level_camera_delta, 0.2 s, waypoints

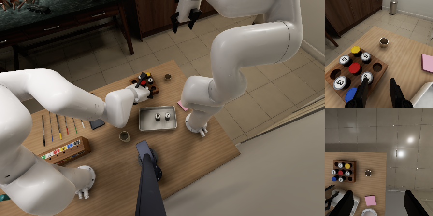R 105 480 692, -15 99 5, 88 11 46, 89. L -90 675 435, 38 68 63, 86 0 -52, 42. Camera 1587, 0 90 43, 100 0 0

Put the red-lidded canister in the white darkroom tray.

R500500500 L477503551500487500500
